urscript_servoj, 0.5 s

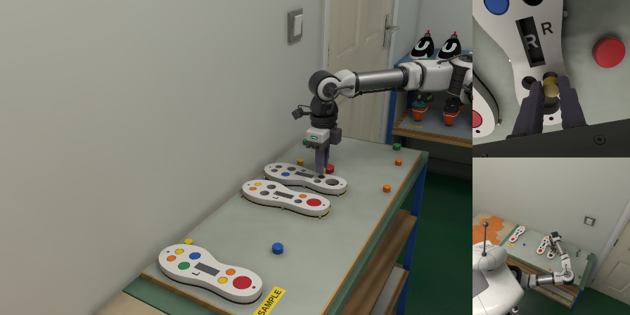R joints 42 96 -88 111 -83 90 -135, 688 111 70, 0 0 -100, 42 -91 0, 17. Torso joints 570. Base. Camera -97 833 623, 78 -45 -44, -53 -85 -5
servoj([0.7330, 1.6759, -1.5289, 1.9422, -1.4544, 1.5732, -2.3634])
rq_move(215)
set_torso([0.570])
set_base([0.000, 0.000, 0.0000])

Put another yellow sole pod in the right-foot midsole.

servoj([0.7307, 1.6610, -1.5504, 1.9457, -1.4758, 1.5577, -2.3612])
rq_move(232)
set_base([0.000, 0.000, -0.0001])
